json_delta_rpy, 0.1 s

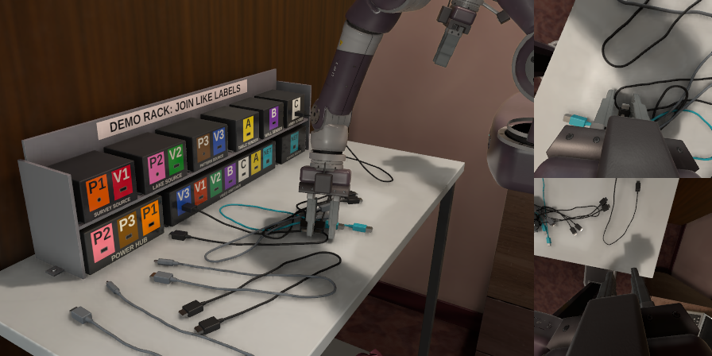R 333 -300 293, 27 11 -96, 35 -94 -1, 29. L 413 158 17, -9 27 -96, 95 32 0, 31. Base. Camera 38 977 490, 48 -79 -38, -85 -52 1

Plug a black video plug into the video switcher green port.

{"left": {"grip": 0.07}}
